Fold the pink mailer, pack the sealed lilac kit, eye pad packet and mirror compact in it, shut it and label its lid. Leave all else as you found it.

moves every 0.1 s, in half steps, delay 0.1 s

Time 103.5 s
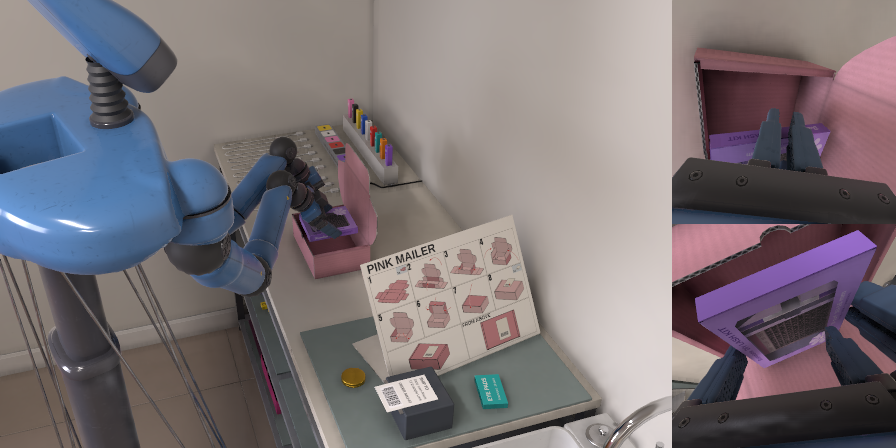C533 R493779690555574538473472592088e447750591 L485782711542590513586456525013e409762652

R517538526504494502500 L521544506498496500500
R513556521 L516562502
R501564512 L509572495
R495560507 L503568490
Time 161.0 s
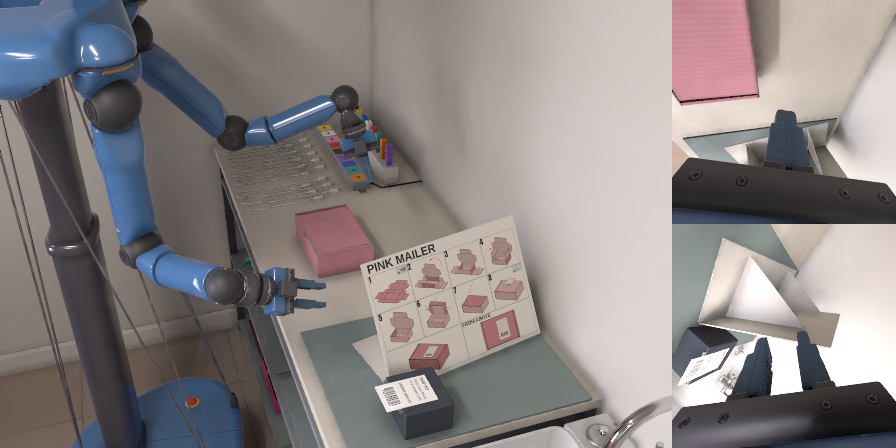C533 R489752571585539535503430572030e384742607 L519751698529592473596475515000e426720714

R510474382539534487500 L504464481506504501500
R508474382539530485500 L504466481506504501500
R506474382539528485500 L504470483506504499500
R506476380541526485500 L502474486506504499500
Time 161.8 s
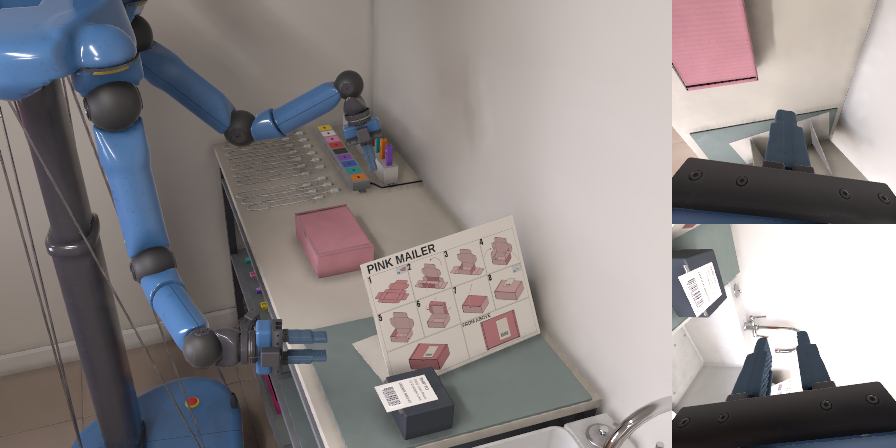C533 R491741519600506507505401514030e395738585 L521738691527594479596474508000e432714709

R501490458515508494500 L500492496
R500494484506504497500
hold
hold
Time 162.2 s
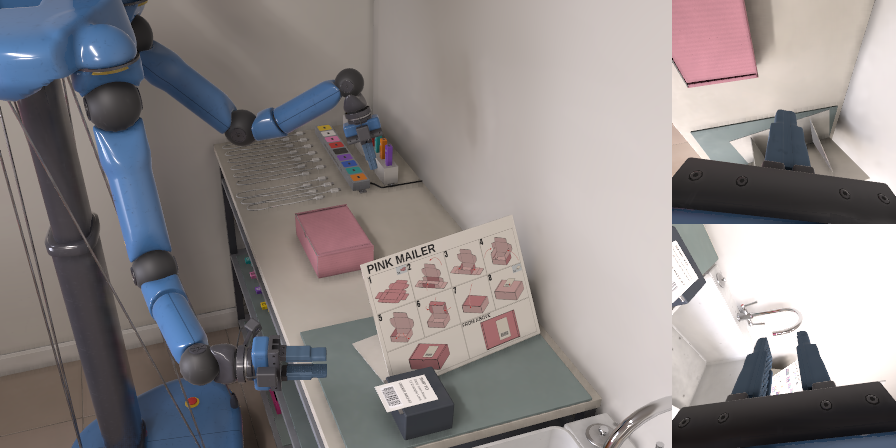C533 R492739508600500500500400500030e397736579 L521736690526594480596474507000e433714708

R500500502500500500500
hold
hold
R500502500 L500498500
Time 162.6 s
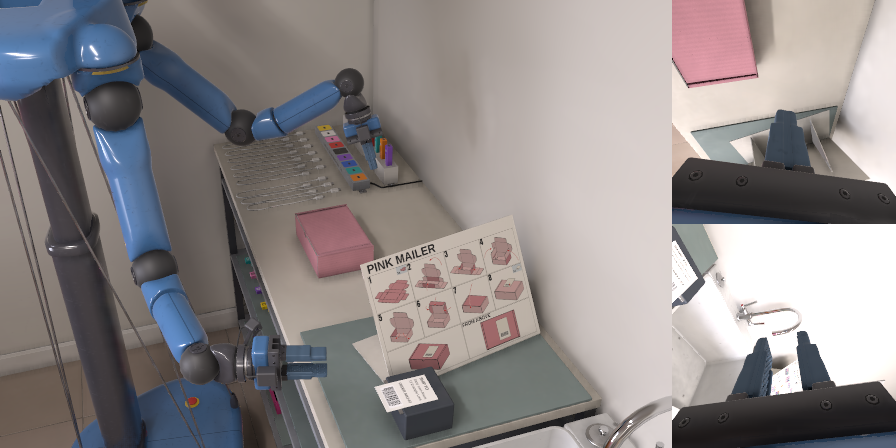C533 R492739508600500500500400500030e397736579 L521736690526594480596474507000e433714709

hold
hold
hold
B497498505
B491492517
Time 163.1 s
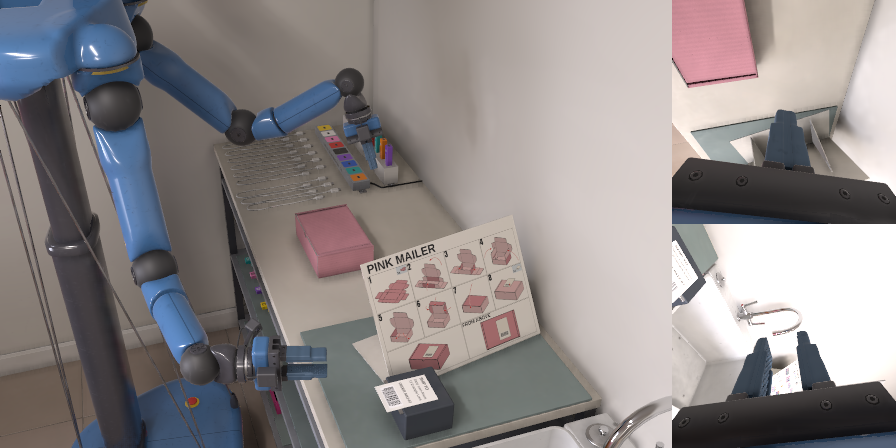C533 R492739508600500500500400500030e397736579 L521736690526594480596474507000e433713709

L498498500502500500500 B483485533
L494496497 B476479546
B472475554
L493494493500500500500 B470473557
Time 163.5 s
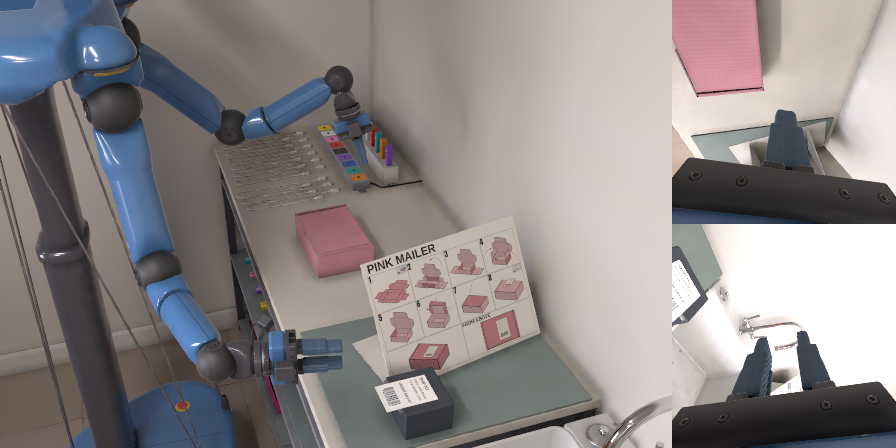C533 R500739515600501510501400500030e399736576 L513737699528594483595475516000e422713708

B471475555
B475478549
B482484537
B490491521
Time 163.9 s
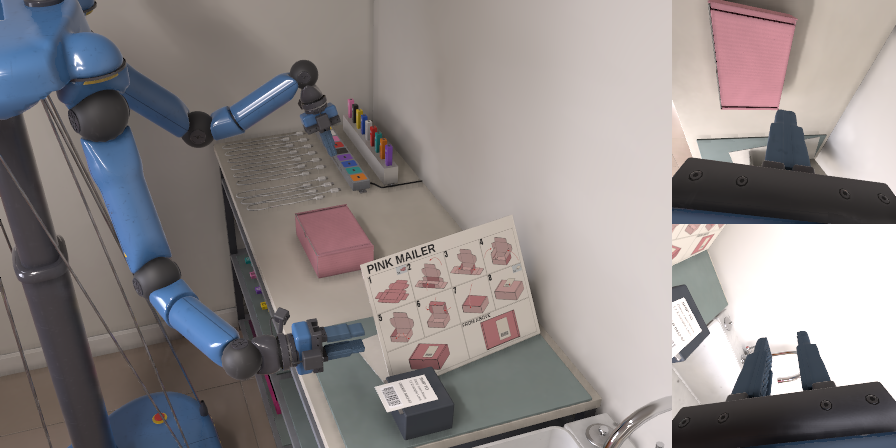C533 R510739526597500526500400500030e401736572 L492735710531594488591475531000e403713706

hold
hold
L501502506
hold
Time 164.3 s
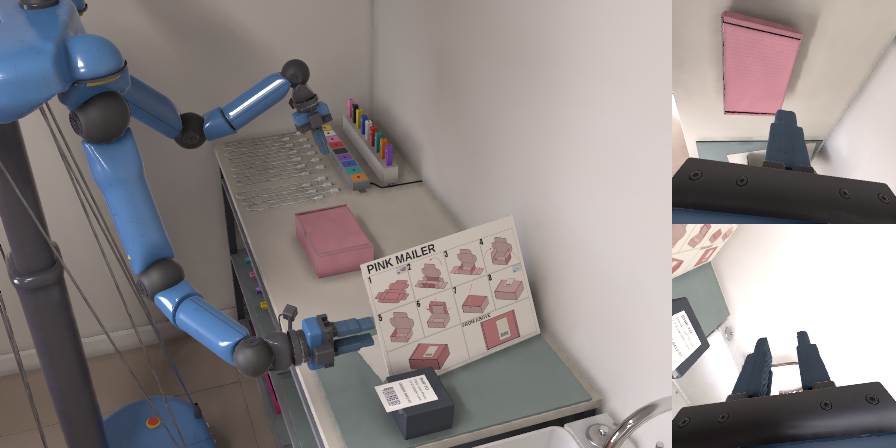C533 R514739530596500529500400500030e402736571 L489736713531594489590475535000e399713705

hold
hold
hold
hold
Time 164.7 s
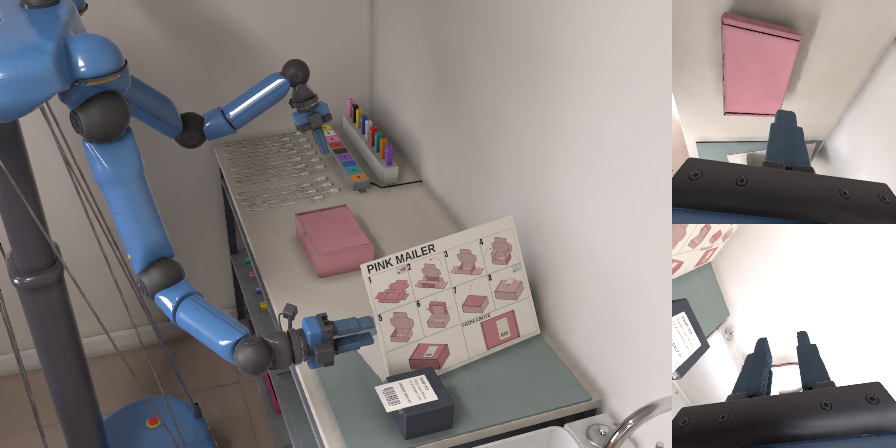C533 R513739530596500529500400500030e402736571 L488736713531594489590475535000e399713705

hold
hold
R498502500 L498502500
R498512498e500512500 L498510498e500512500
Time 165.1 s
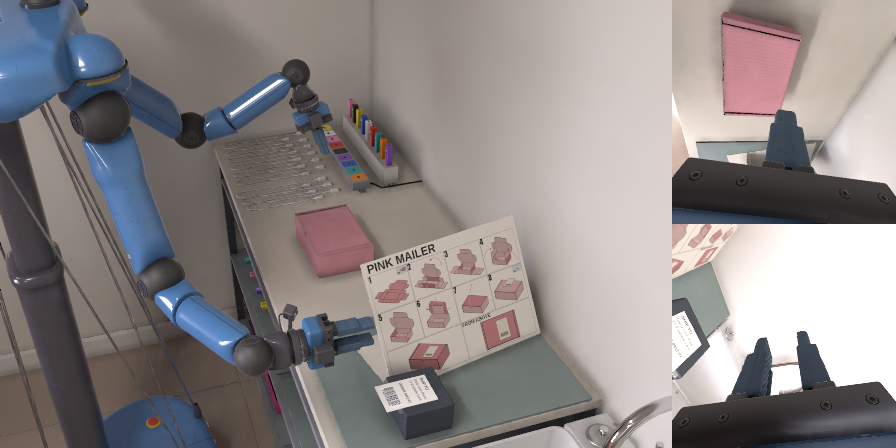C533 R514739530596500529500400500030e402736571 L489736713531595489590475535000e399713705

R500526498e500528500 L500524498e500528500
R500538500e500540500 L500540500e500538500
R502548502e500540500 L502550500e498544500
R500548502e500540500 L500548502e498544500
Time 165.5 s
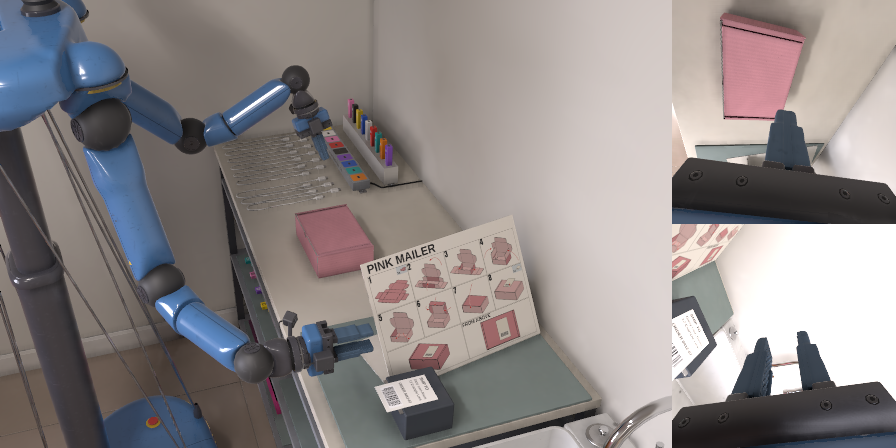C533 R513745530596500529500400500030e402741571 L488742713531594489590475535000e399719705

R500542500e500540500 L500544500e498542500
R498540498e500540500 L498540500e500540500
R498538498e500540500 L498536500e500540500
R500538500e500540500 L500538500e500540500
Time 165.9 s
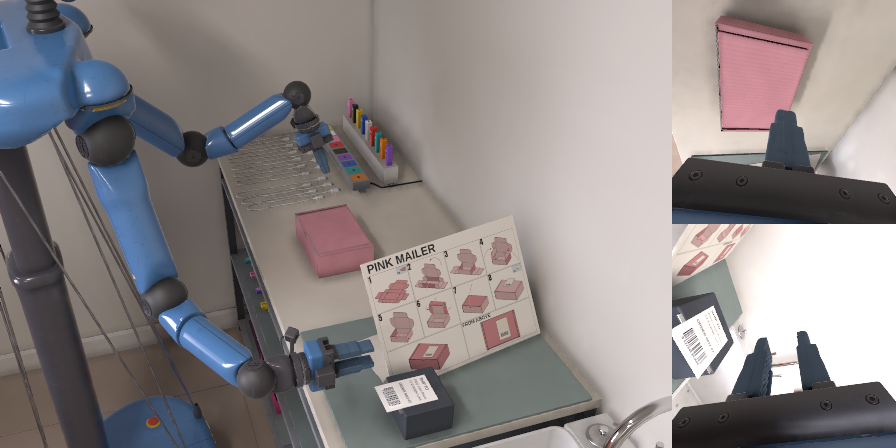C533 R513755530596500529500400500030e402750571 L488752713531595489590475535000e398728705

R500540500e500540500 L500540500e500540500
R500538500e500540500 L500538500e500540500
R500538500e500540500 L500538500e500540500
R500532500e500540500 L500532500e502538500
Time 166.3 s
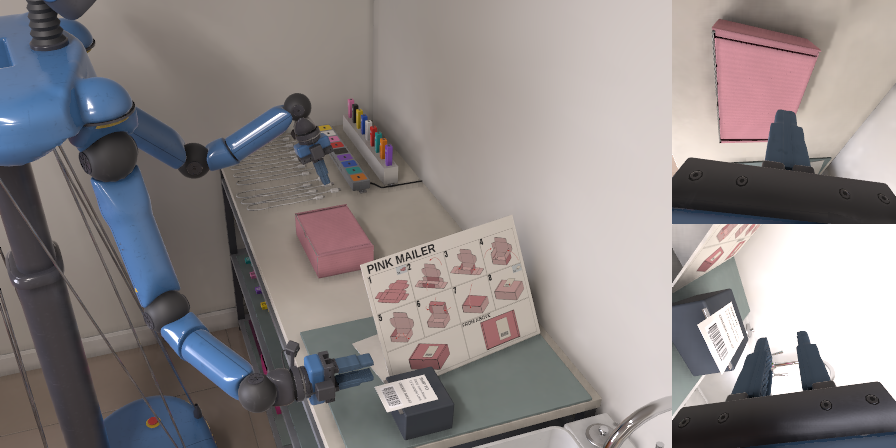C533 R513764530596500529500400500030e402759571 L488761713531595489590475535000e398737705

R500522500e500536500 L498522500e504532502
hold
L500500500
hold
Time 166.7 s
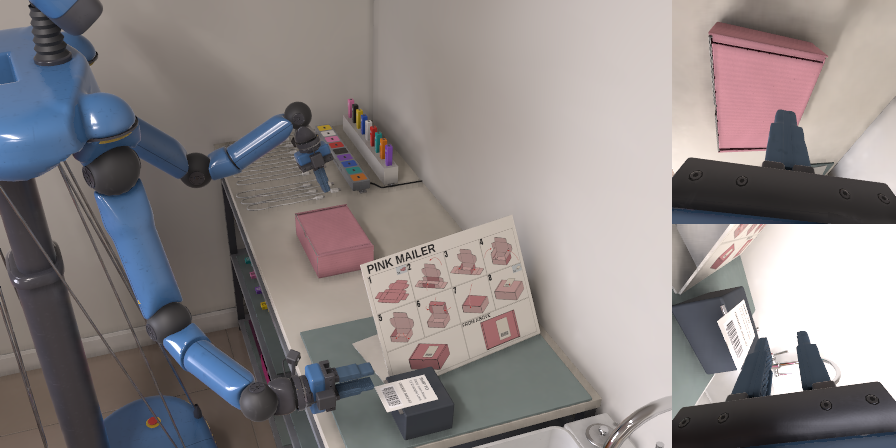C533 R514769530596500529500400500030e402767571 L488766713531595489590475535000e399743705

hold
hold
R500526500
R500554498
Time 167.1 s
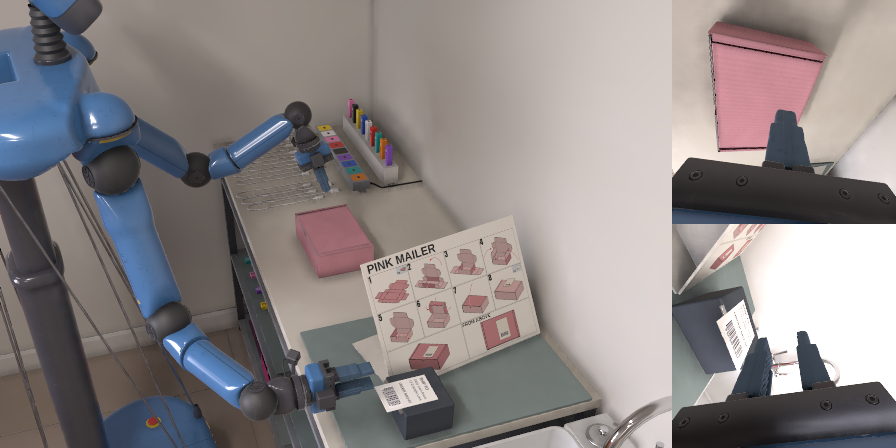C533 R513769530596500529500400500030e402766571 L488766713531594489590475535000e399743705

R504572498500502500500
R510576497
R519554504
R529524509
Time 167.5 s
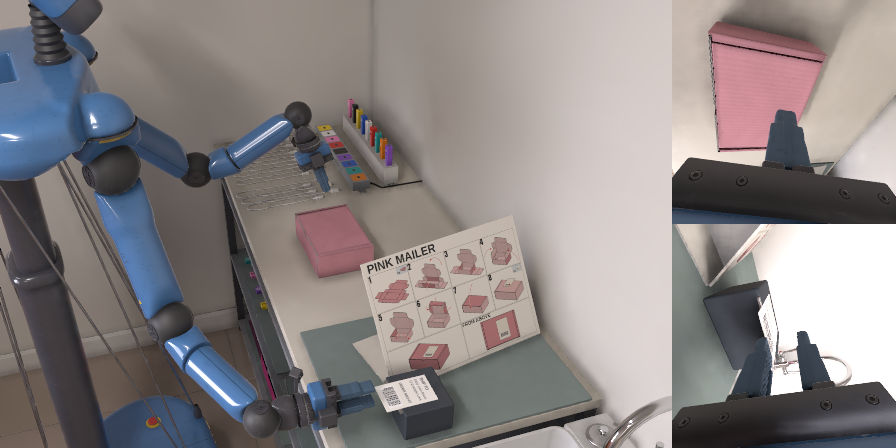C533 R515783530596500529500400500030e404765569 L488766713531594489590475535000e399743705

R531508508
R527502509
R517498506
hold
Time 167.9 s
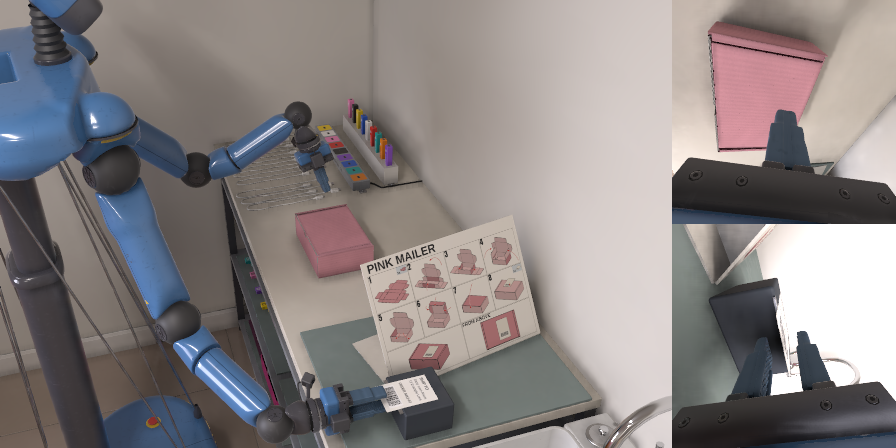C533 R521787531596500529500400500030e409763567 L488766713531594489590475535000e399743705

hold
hold
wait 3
R498498498
hold
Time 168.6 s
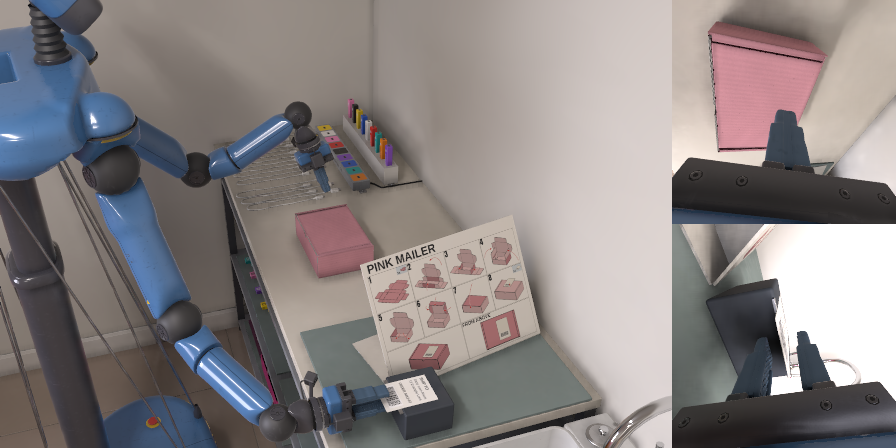C533 R522787532596500529500400500030e409763567 L488766713531594489590475535000e399743705

hold
R500500500
hold
R500500500500500500470
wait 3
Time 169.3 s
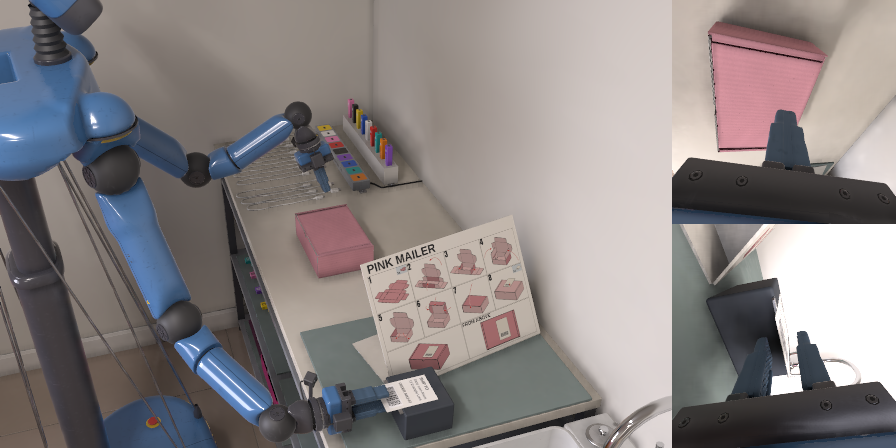C533 R522787531596500529500400500030e409763567 L488766713531594489590475535000e399743705

hold
hold
hold
hold
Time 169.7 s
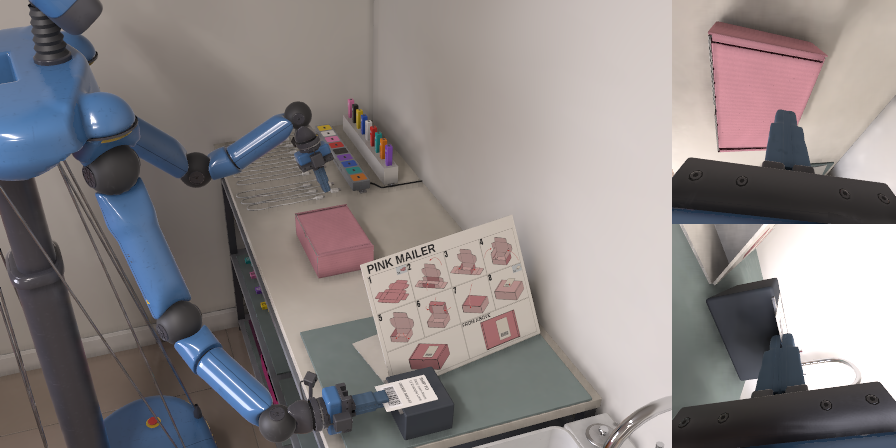C533 R522787531596500529500400500000e409763567 L488766713531594489590475535000e399743705

R498488500
R496468498
R488452497
R479442494
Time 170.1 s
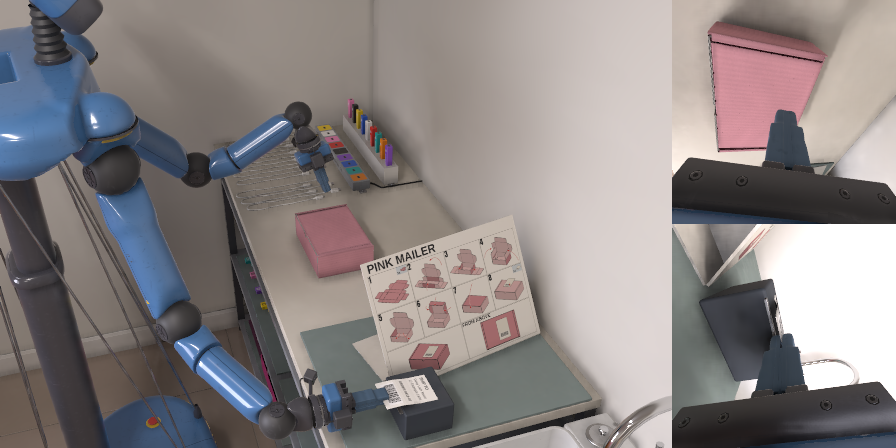C533 R521783531596501529500400500000e408763568 L489766713531595489590475535000e399743705

R475442493
R475446493
R483460496
R494484499
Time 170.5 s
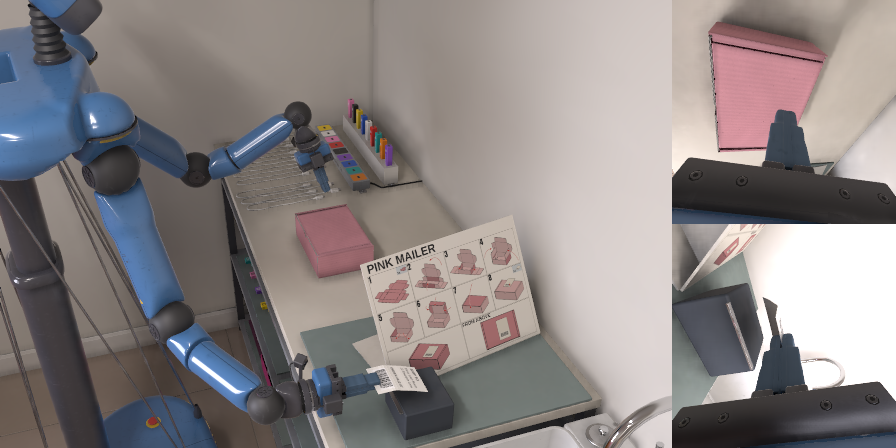C533 R516771530596501528501400500000e404766570 L488766713531594489590475535000e399743705

hold
hold
R500498500
R497486508498498500500
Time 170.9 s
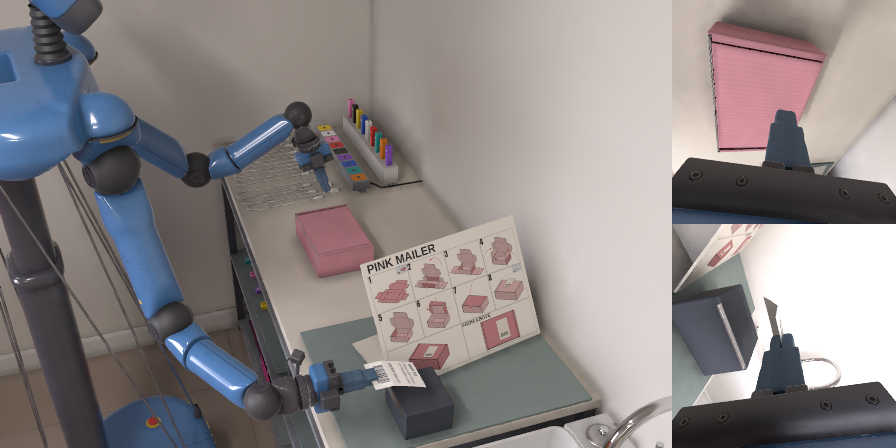C533 R516769530596501529501400500000e403766570 L488766713531595489590475535000e399743705

R493466527495494505500 L502500498
R490444548491492509500 L504502496
R487426562488492514500 L504502498
R486418570488494516500 L504502498
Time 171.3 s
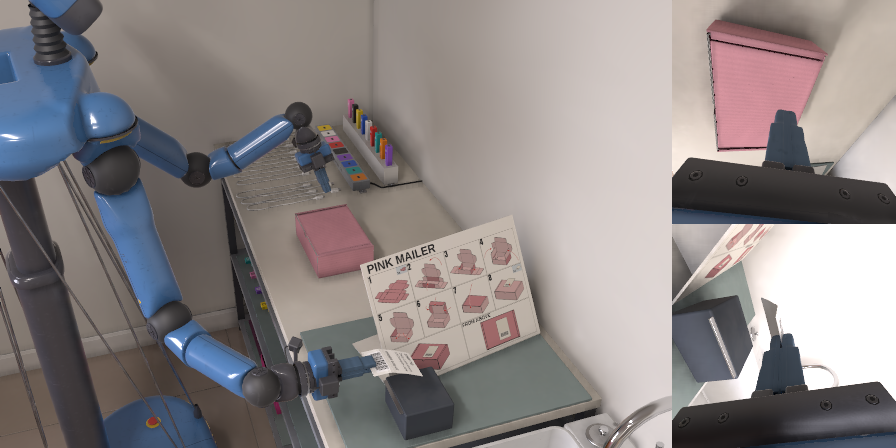C533 R514762535595505532504400504000e402767573 L489766712531594489590475535000e399743705

R486412570488498516500 L505500495
R486412570489502513500 L507502493
R488412566491506511500 L507502495
R488412566495510509500 L507502495500500498500
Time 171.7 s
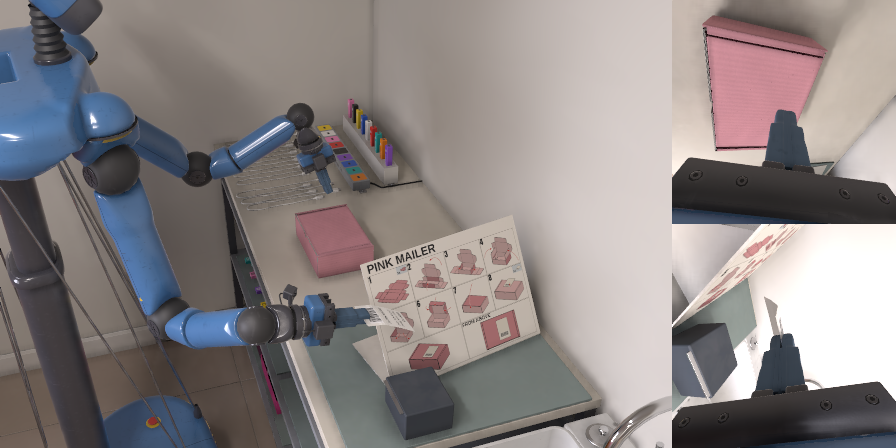C533 R511743551593520532516402514000e401768577 L490767711531595489590475535000e400742704

R488410566499514506500 L507502493
R488412572504514504500 L507502493
R489418578508514499500 L509502493
R490434588510510499500 L509502493
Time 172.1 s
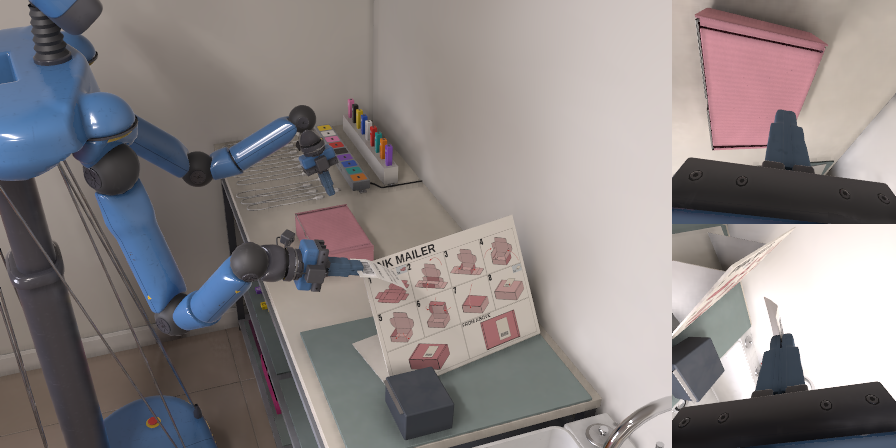C533 R509724566594525522523403513000e406767580 L492767710531594488590474535000e401742704

R494454601510504499500 L511502493
R497480609508500501500 L511504491
R499506613506494503500 L511504491
R501528613502488504500 L511504491
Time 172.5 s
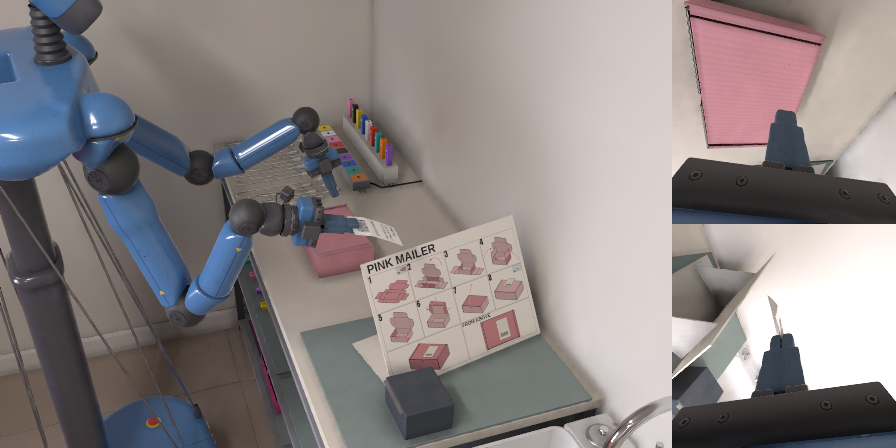C533 R508714588595524519523403505000e410767587 L494768708531594488590474535000e402740703

R501540609500488504500 L511502491
R495548607499488506500 L511502491
R488552606501490508500 L511502491
R484554603503494508500 L509502491
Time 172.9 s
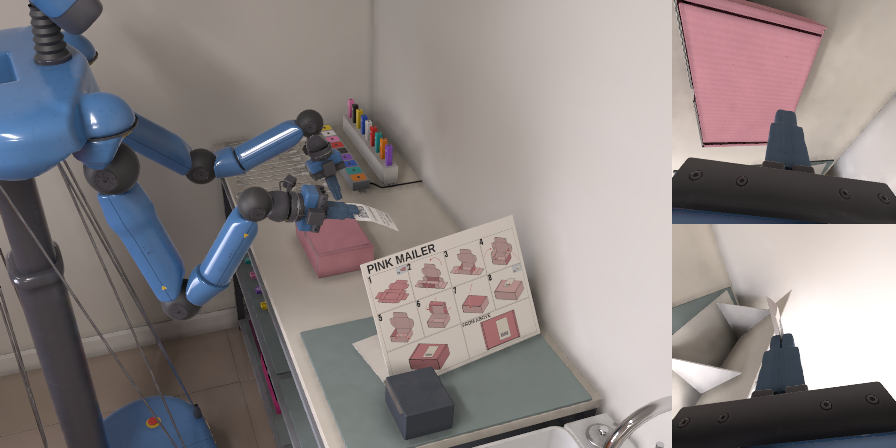C533 R508722612592527527527404507000e404769595 L497769706531594488590474535000e404739702

R477556599505498509500 L509502491
R471558596505500509500 L509502493
R467558593505502507500 L507502493
R462560591505504507500 L507502493
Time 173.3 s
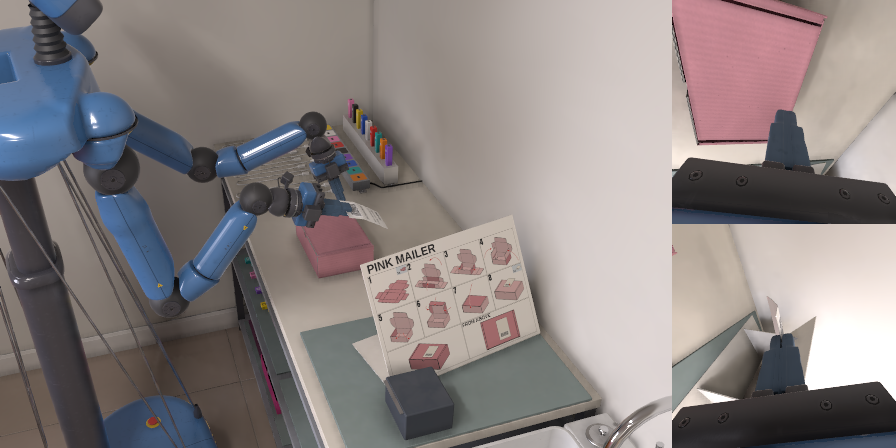C533 R503734635590533529533406504000e396771599 L499770704531594488590474535000e405737701

R460560589 L507502493
R462558589502502500500 L505502495
R462558591500502498500 L505502495
R460558591498500496500 L505502495
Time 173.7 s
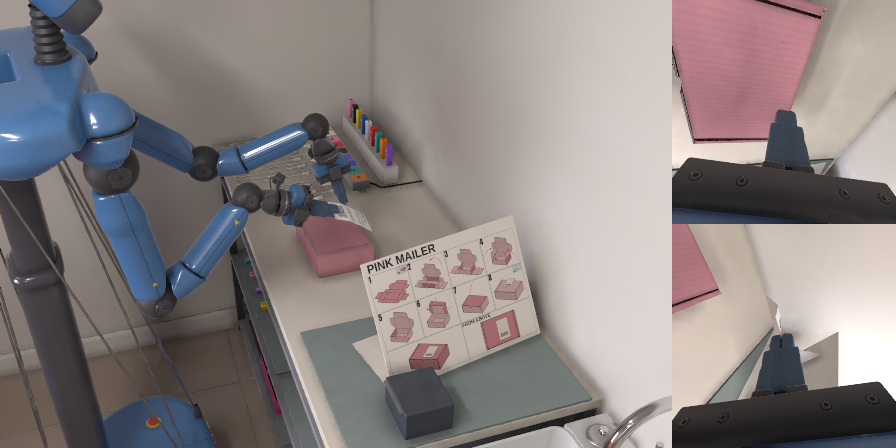C533 R495748655590534527536407501000e388772600 L501770703531594488590474535000e406736700

R462558591495498495500 L504502496
R462556591495496493500 L504500498
R462554589495494491500 L504500498
R467548578497492488500 L504500496
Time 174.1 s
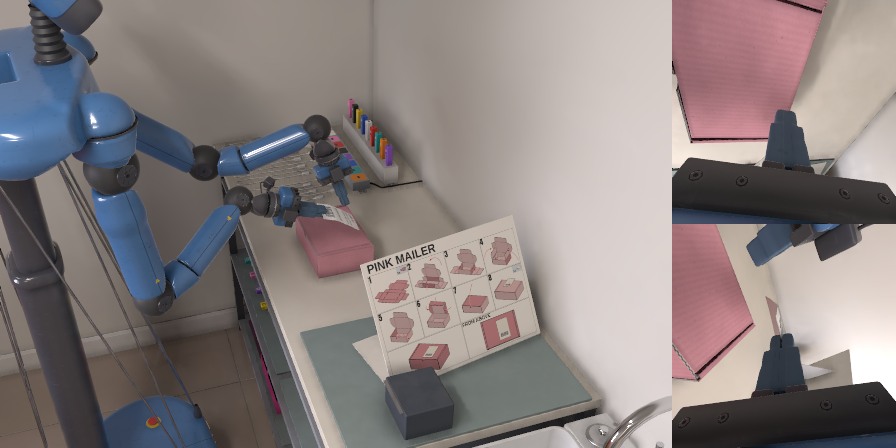C533 R487761675591531527531405504000e386772602 L502771702531594488590474535000e406735700

R475536559497494490500 L504500496500500502500
R484522536497496494500
R494508515
R498502502
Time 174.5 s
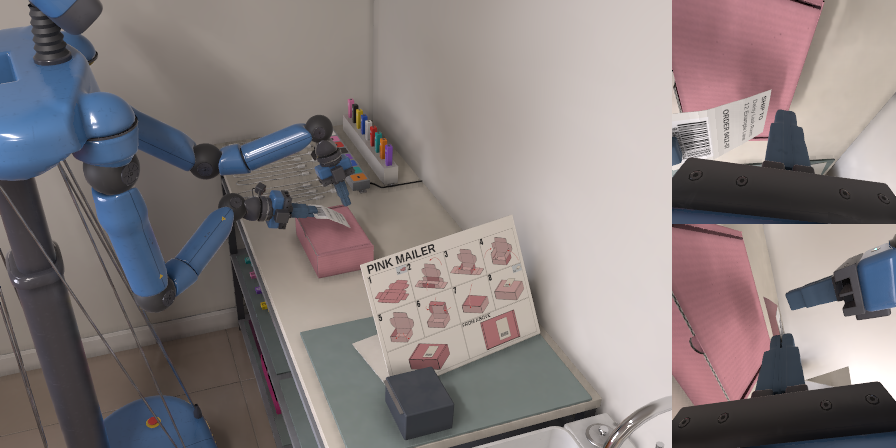C533 R481769689592526529524403508000e387771605 L503771702531595488590475535000e407734700

hold
hold
L500500500
R502502500 L500502498
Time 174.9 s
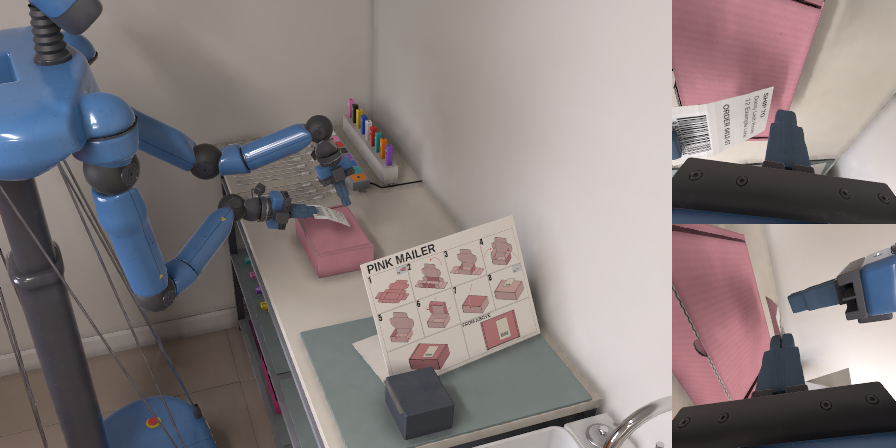C533 R481769689592526530524403508000e387771605 L503771701531595489590475535000e407734700

R516520498 L503508492
R526540497 L504516485
R524546497 L508522479
R514544498 L509528475
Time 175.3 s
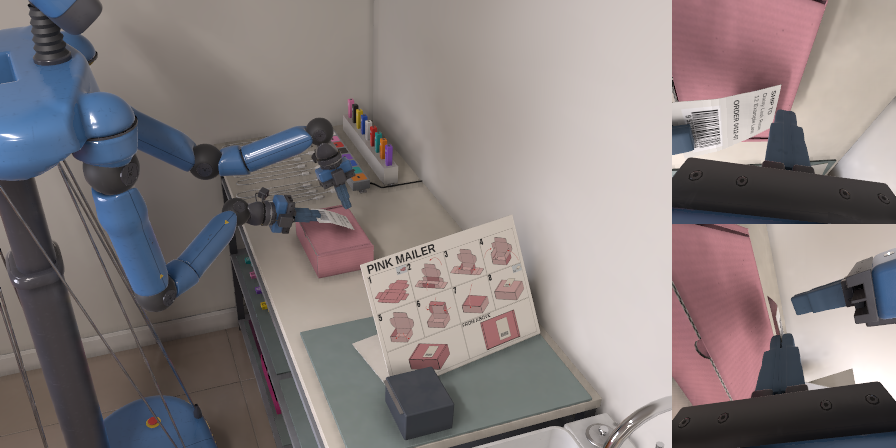C533 R484774689592526530524403508000e387771605 L503773700530595488590475535000e408734699

R504536498 L507528473
R496528498 L505526475
R494524499 L506520479
R494522499 L504516485
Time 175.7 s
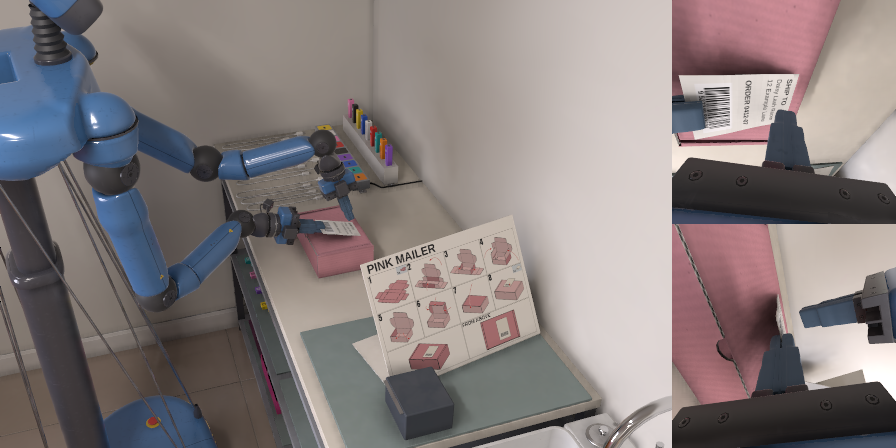C533 R486782689592526530524403508000e387771605 L505779694530595489590475535000e408734696

R498514498 L501520494
L500526498
L500526500
L500524500
